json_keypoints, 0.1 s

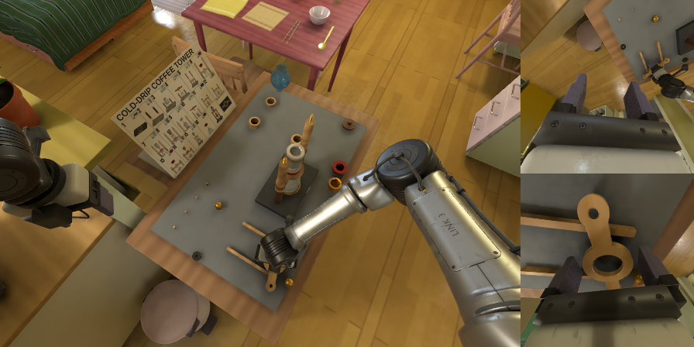R 322 -91 35, 0 -1 -100, -46 -89 1, 90. L 435 239 416, 0 0 -100, 3 -100 0, 61. Base. Head -15 63. Camera 221 -16 838, 43 -11 -89, -25 -97 0
{"right": {"points": [322.4, -90.0, 154.9, 347.2, -41.9, 34.5, 296.8, -139.5, 35.2]}, "left": {"points": [434.8, 239.1, 536.2, 436.3, 198.7, 416.1, 433.6, 279.6, 416.2]}, "base": [0.0, 0.0, 0.000], "head": [-0.255, 1.105]}

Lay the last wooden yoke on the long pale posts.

{"right": {"points": [322.4, -90.1, 155.0, 340.7, -54.5, 34.7, 303.3, -126.8, 35.2]}, "head": [-0.252, 1.105]}
